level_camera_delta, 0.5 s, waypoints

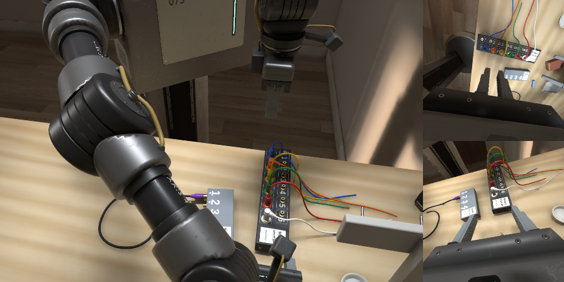R 79 516 282, 15 54 83, 98 0 -18, 77. L 112 387 509, 0 100 0, -19 0 -98, 17. Base. Camera 586, 0 68 73, 100 0 0

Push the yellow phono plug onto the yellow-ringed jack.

R500500500 L498500501500500500500 B500500500
